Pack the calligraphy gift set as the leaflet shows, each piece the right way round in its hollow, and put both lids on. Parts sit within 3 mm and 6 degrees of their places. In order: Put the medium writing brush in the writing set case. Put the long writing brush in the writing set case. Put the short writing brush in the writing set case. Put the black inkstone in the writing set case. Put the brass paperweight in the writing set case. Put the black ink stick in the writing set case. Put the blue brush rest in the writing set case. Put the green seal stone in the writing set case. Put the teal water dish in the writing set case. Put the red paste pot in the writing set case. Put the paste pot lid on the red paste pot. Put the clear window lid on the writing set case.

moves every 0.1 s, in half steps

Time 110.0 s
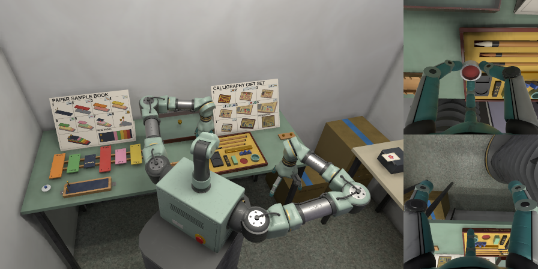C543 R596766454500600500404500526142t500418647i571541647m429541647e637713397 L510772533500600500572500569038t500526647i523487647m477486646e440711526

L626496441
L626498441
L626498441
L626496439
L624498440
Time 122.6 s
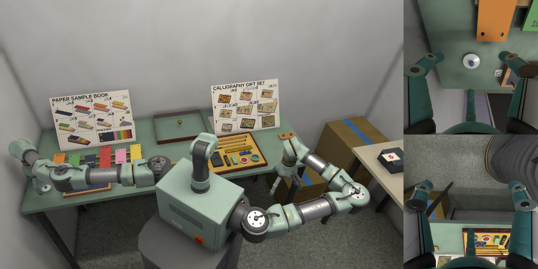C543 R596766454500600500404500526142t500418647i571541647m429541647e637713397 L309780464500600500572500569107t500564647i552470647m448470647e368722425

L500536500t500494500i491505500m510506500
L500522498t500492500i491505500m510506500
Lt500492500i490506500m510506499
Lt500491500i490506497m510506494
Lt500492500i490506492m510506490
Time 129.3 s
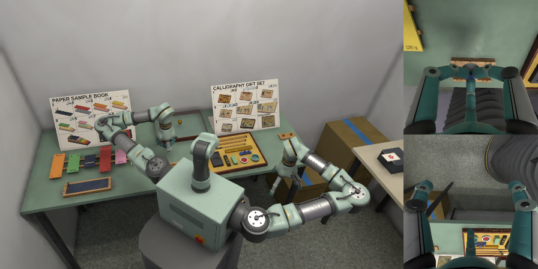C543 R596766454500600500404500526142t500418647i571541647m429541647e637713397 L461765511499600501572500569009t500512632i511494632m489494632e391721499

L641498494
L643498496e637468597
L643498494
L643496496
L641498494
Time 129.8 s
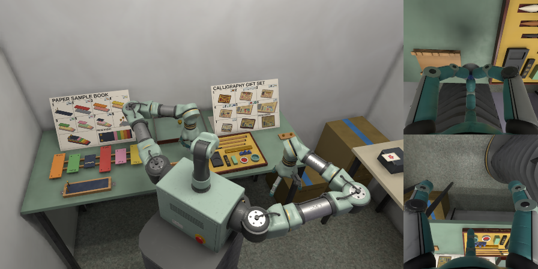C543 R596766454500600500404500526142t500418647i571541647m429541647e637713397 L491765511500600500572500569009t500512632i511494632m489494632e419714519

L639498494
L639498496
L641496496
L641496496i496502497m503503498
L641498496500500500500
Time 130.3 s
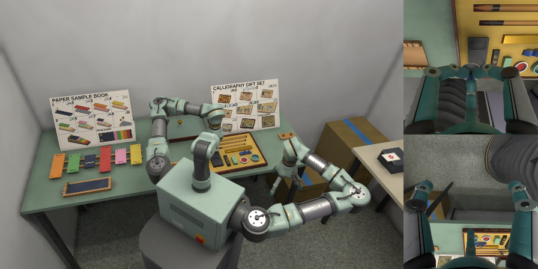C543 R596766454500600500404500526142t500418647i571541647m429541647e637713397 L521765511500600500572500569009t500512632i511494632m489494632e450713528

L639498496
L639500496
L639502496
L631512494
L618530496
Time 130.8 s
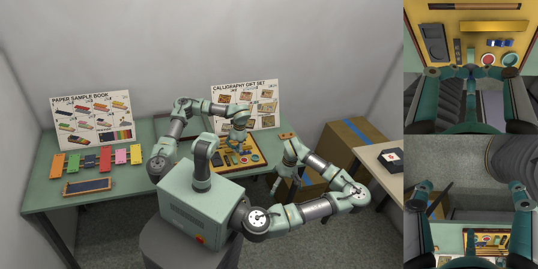C543 R596766454500600500404500526142t500418647i571541647m429541647e637713397 L550767510499600499572501569009t500512632i511494632m488494632e480712526

L594548498
L561562498
L531564499
L510554500
L500536500
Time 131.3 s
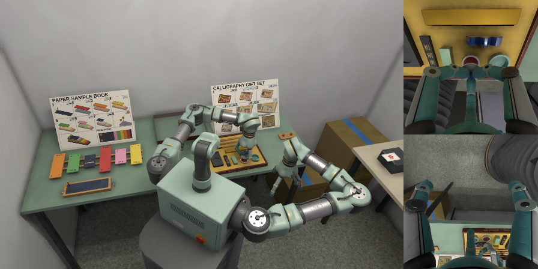C543 R596766454500600500404500526142t500418647i571541647m429541647e637713397 L561779510499600500572501569009t500512632i511494632m488494632e492719523

L498518500
hold
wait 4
L496498499
L494498499
hold
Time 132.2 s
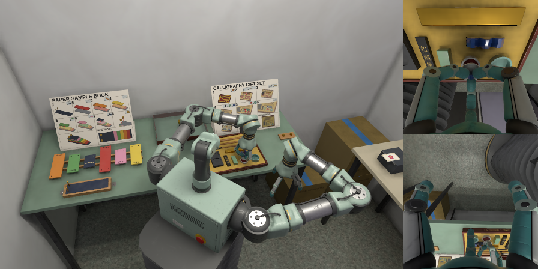C543 R596766454500600500404500526142t500418647i571541647m429541647e637713397 L561781510500600500572500569009t500512632i511494632m488494632e492721523

hold
L496496499
hold
Lt500498499m504501497
L498498500
L498502500
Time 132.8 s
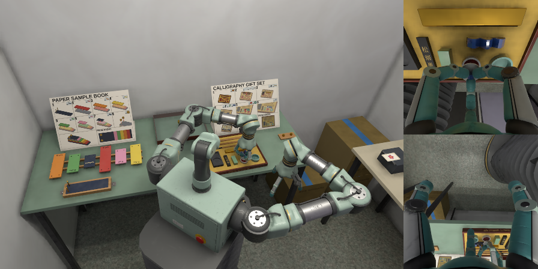C543 R596766454500600500404500526142t500418647i571541647m429541647e637713397 L561781511500600500572500569009t500512632i511494632m489494632e492721523

L498508502
L498514502
L498516500
L498516500
L496514499
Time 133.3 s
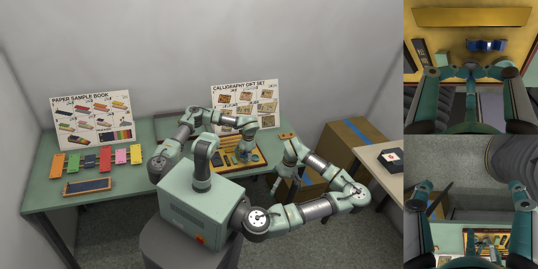C543 R596766454500600500404500526142t500418647i571541647m429541647e637713397 L561784511500600500572500569009t500512632i511494632m489494632e492723523

L496512499
L496508499
hold
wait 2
Li497502498m503502498
Lt500499500i499501500m501501500
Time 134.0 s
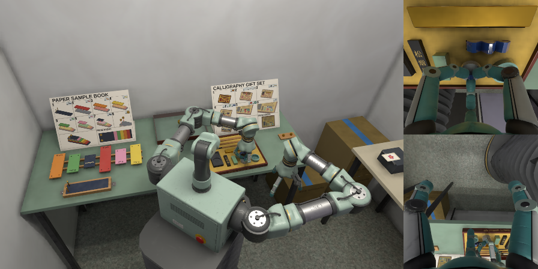C543 R596766454500600500404500526142t500418647i571541647m429541647e637713397 L561786511500600500572500569009t500512632i511494632m489494632e492724523

Lt500501500i501500500m499500500
Lt500502500i502499500m498499500
Lt500503499i503498499m497498499
Lt500503500
Lt500503500i502498500m498499500
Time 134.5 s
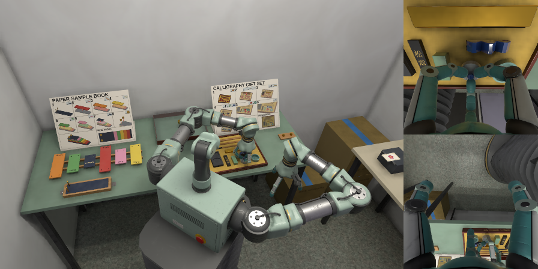C543 R596766454500600500404500526142t500418647i571541647m429541647e637713397 L561786511500600500572500569016t500516632i514493631m486492631e492724523

Li502499501m499499501
Li501499501
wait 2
L496472499t500508500i507496500m493496500
L491446505t500511500i510494500m490494500
L470426521
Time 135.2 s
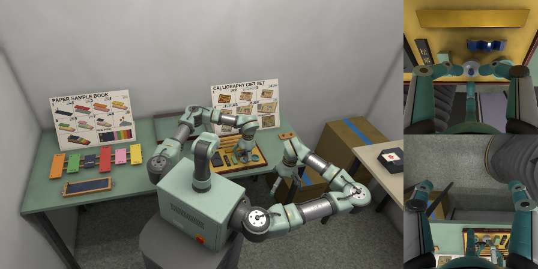C543 R596766454500600500404500526142t500418647i571541647m429541647e637713397 L560781511500600500572500570035t500526632i522487632m478488632e491722523

L446428541
L420446561
L403468577500502500500
L396486583
L394494585
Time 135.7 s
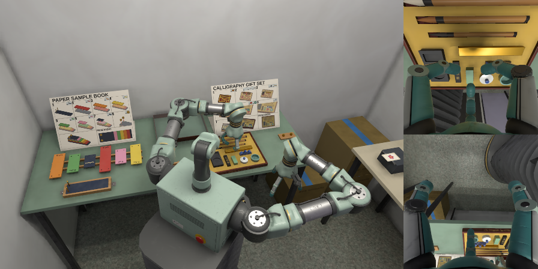C543 R596766454500600500404500526142t500418647i571541647m429541647e637713397 L543772525500600500572500569042t500528632i525486632m475486632e475714527

L394496583
L394498583
L394498583
L394498585500502500500
L394496585
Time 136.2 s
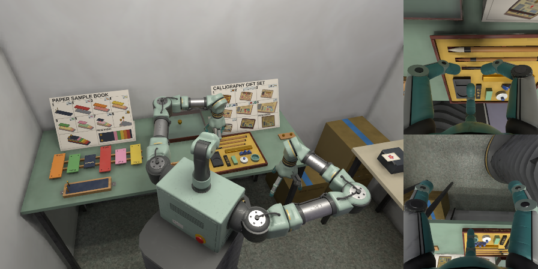C543 R596766454500600500404500526142t500418647i571541647m429541647e637713397 L521772543500600500573500568042t500528632i525485632m475486632e454714528

L394498585
L394498583
L394498583
L394496583
L394496583
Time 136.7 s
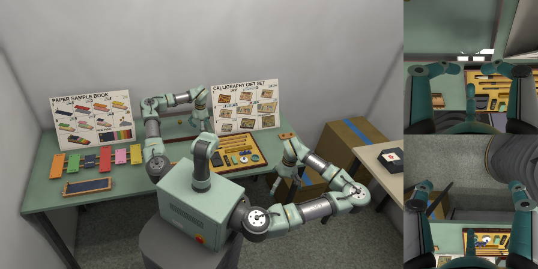C543 R596766454500600500404500526142t500418647i571541647m429541647e637713397 L498772561500600499573500568042t500528632i525485632m475486632e438713526

L396496583
L396498583502502500500
L399498580
L406498575
L416500564
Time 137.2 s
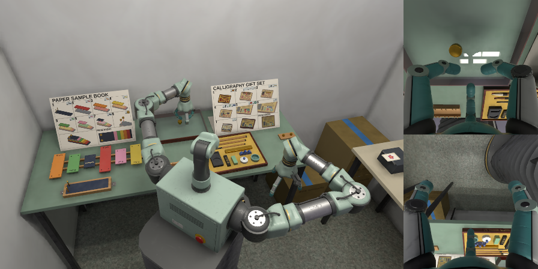C543 R596766454500600500404500526142t500418647i571541647m429541647e637713397 L477772578500600500574500567042t500528632i525485632m475486632e431713524

L432502553
L456512533
L477522516
hold
L498510500
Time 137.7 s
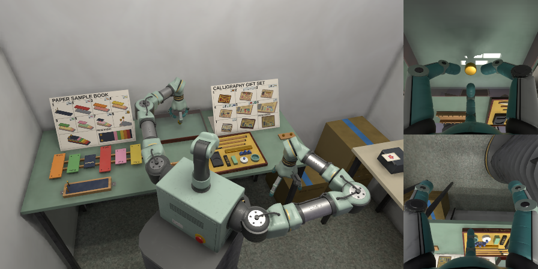C543 R596766454500600500404500526142t500418647i571541647m429541647e637713397 L469776584500600500574500567042t500528632i525485632m475486632e431715524

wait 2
L501496496
hold
L499500494
L499508492
L499518492
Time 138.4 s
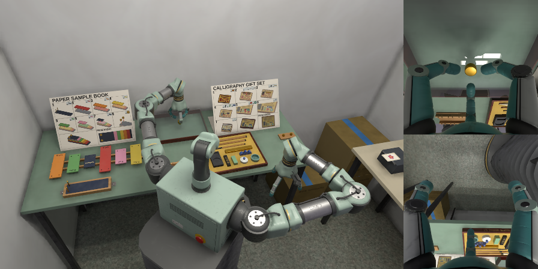C543 R596766454500600500404500526142t500418647i571541647m429541647e637713397 L469777584500600500574500567042t500528632i525485632m475486632e431716524

L501524494
L501526496
L501522496
L501516496
hold
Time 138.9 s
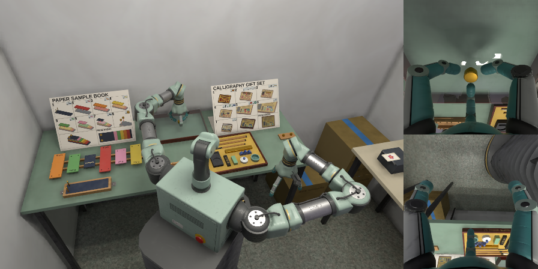C543 R596766454500600500404500526142t500418647i571541647m429541647e637713397 L469782584500600500574500567042t500528632i525485632m475486632e430718524

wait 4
L501496496
L503496494
hold
hold
hold
Lt500495500i497502500m503502500
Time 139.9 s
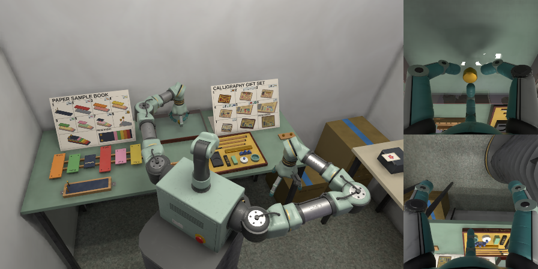C543 R596766454500600500404500526142t500418647i571541647m429541647e637713397 L470783583500600500574500567042t500528632i525485632m475486632e430719524

Lt500487500i490506500m510506500
Li490506500m510506500
Lt500491500i490506500m510506500
Lt500503499i498501498m501501498
Lt500500497i494504494m504502495
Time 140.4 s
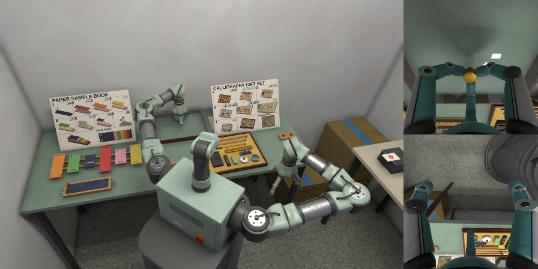C543 R596766454500600500404500526142t500418647i571541647m429541647e637713397 L470783583500600500574500567022t500518633i517490634m484491633e430719524

Lt500496495i490506491m508504492
Lt500497497i493504495m506503496
L501490496t500495498i492504496m507503497
L501466496
L501438492i492505496
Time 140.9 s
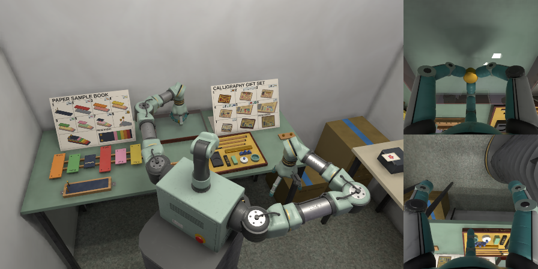C543 R596766454500600500404500526142t500418647i571541647m429541647e637713397 L470782583500600500574500567021t500518631i516491632m484492631e430718524

L505408483i491505495m507504496
L508392467t500494497i490506494m509505495
L512396443t500493496i489507492m510505494
L518412420i488507491
L522442398t500492495m510505493
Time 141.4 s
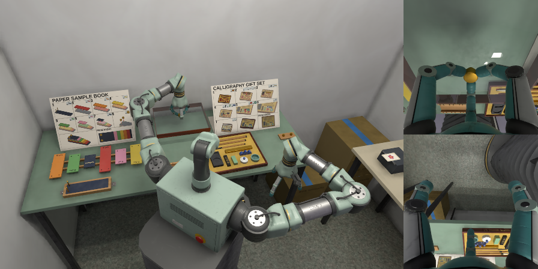C543 R596766454500600500404500526142t500418647i571541647m429541647e637713397 L472763576500600501574500567020t500518632i516491632m485492632e426709521

L524466386498498500500
L525484379
L528490377
L528494377
L531494378
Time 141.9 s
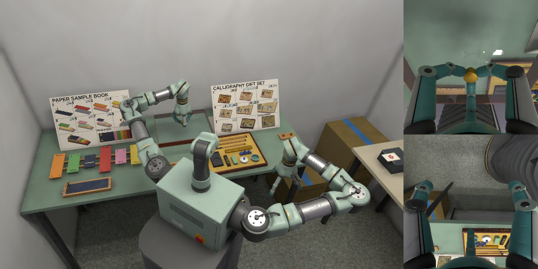C543 R596766454500600500404500526142t500418647i571541647m429541647e637713397 L477760552500600500573500568020t500518632i516491632m485492632e416709517

L539496381
L550496385
L567496398
L584496413
L602496439
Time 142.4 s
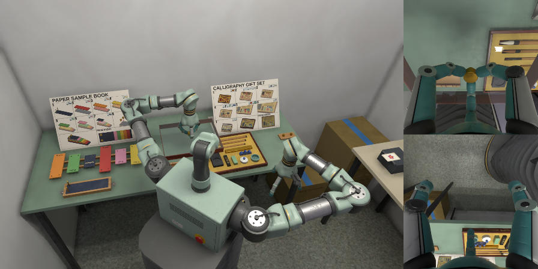C543 R596766454500600500404500526142t500418647i571541647m429541647e637713397 L489760530500600500573500568020t500518632i516491632m485492632e420709519

L613496459
L620494478500498500500
L621494491i489508491m510506493
L622494499
L623496503
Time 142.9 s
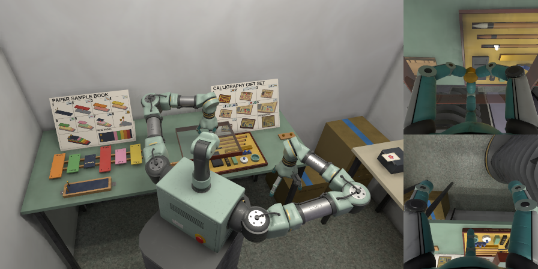C543 R596766454500600500404500526142t500418647i571541647m429541647e637713397 L514760525499600500573500569020t500518632i516491632m485492632e444707526

L623496505
L621502505
L615514504
L605530504
L579548504500498498500
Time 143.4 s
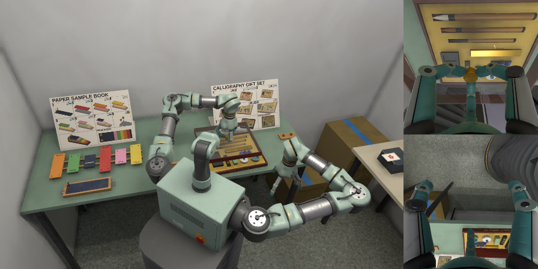C543 R596766454500600500404500526142t500418647i571541647m429541647e637713397 L539762527499600500573501569020t500518632i516491632m485492632e469707527

L551560501
L522556500
L506546499
L498526500
L496510497i489508491m509507494
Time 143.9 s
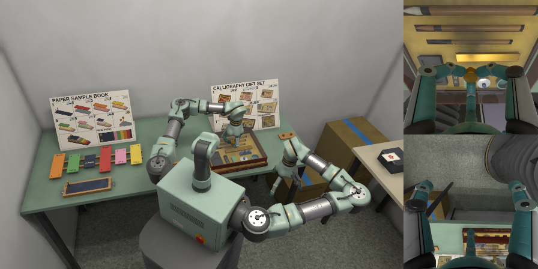C543 R596766454500600500404500526142t500418647i571541647m429541647e637713397 L546774528500600500572500569020t500518632i516491632m485492632e475715527

hold
hold
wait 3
L496496499
hold
hold
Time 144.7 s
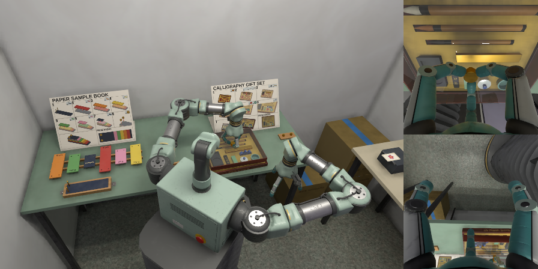C543 R596766454500600500404500526142t500418647i571541647m429541647e637713397 L546774528500600500572500569020t500518632i516492632m484493632e475715527

hold
L494494499504500503500
L492496501505500505500
L492500501
L496506499
L505506495i489509491
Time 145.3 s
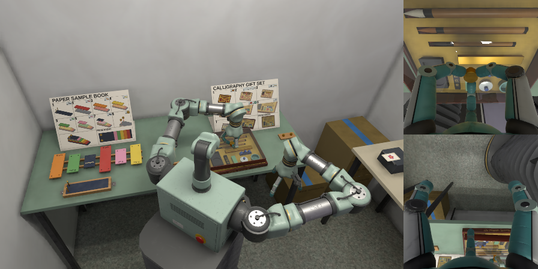C543 R596766454500600500404500526142t500418647i571541647m429541647e637713397 L545775528498600502572500569020t500518632i516492632m484493632e475715527

L512504490
L510504492498500498500
L503508494497500495500
L496510499495500493500
L496510501
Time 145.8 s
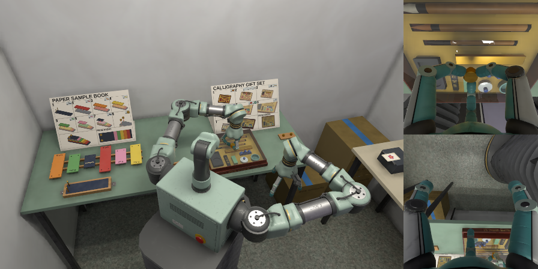C543 R596766454500600500404500526142t500418647i571541647m429541647e637713397 L546778527500600501572500570020t500518632i517492632m485493632e475717527

hold
hold
L498496500
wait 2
L498498500t500496498i494505496m505503497
Lt500501500i499500500m501500500
Lt500502500i501499500m499499500
Lt500503500i503499500m498499500
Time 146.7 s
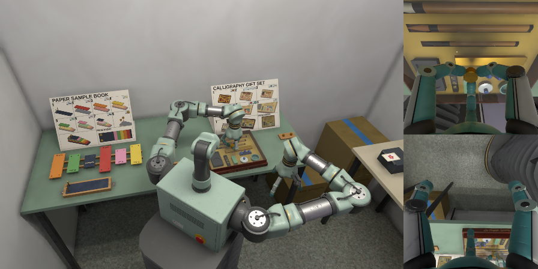C543 R596766454500600500404500526142t500418647i571541647m429541647e637713397 L545779527501600500572500570023t500520632i517491633m484492633e474718527

Lt500504500i503498500m497498500
Lt500507500i507496500m492495500
Lt500509500i508495500m490493500
Lt500507501i506496500m493495500
hold
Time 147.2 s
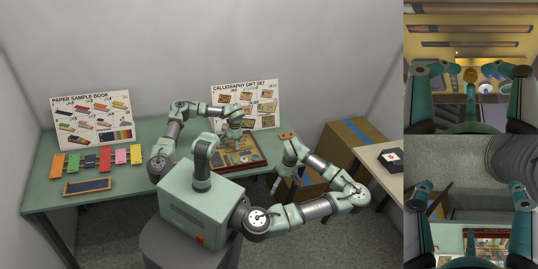C543 R596766454500600500404500526142t500418647i571541647m429541647e637713397 L545779528501600500572500570043t500530632i526486633m474486633e474718527

L498498498t500501500i501498500m499499500
L498486498
L498462498
L494436497
L487414496
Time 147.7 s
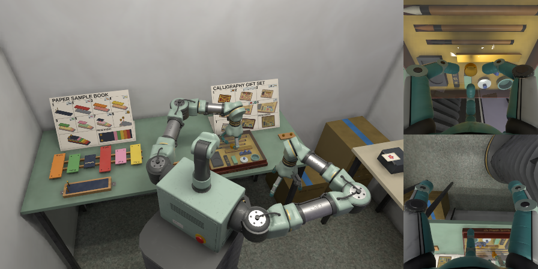C543 R596766454500600500404500526142t500418647i571541647m429541647e637713397 L545772527501600500572500570046t500531632i527484633m473485633e474715527

L471408493
L451416489
L435434487500500502500
L429456488
L433474488
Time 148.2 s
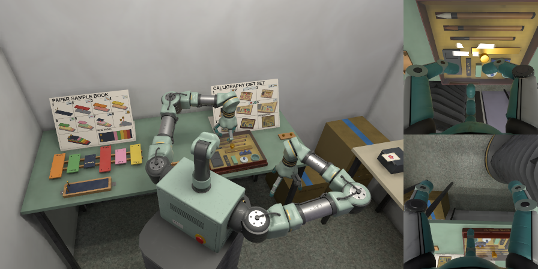C543 R596766454500600500404500526142t500418647i571541647m429541647e637713397 L534758525500600500572500570046t500531632i527484633m473485633e465705527

L445486490
L461494491
L477496494
hold
hold
